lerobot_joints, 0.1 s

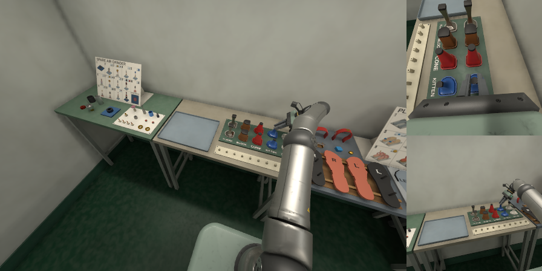R joints 1 77 -47 37 83 97 -119, 743 -37 79, 0 65 -76, 100 -2 -1, 14. Torso joints 539. Base. Camera 6 176 707, 63 22 -75, 33 -94 0
{"j1.pos": 1.2, "j2.pos": 77.5, "j3.pos": -47.4, "j4.pos": 37.1, "j5.pos": 82.7, "j6.pos": 97.1, "j7.pos": -118.6, "grip.pos": 13, "t1.pos": 539.5, "forward.pos": 0.0, "left.pos": 0.0, "turn_left.pos": 0.0}

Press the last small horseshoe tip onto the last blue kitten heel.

{"j1.pos": 1.2, "j2.pos": 77.8, "j3.pos": -47.4, "j4.pos": 36.9, "j5.pos": 82.4, "j6.pos": 96.8, "j7.pos": -118.5, "grip.pos": 0, "t1.pos": 539.3, "forward.pos": 0.0, "left.pos": 0.1, "turn_left.pos": 0.0}
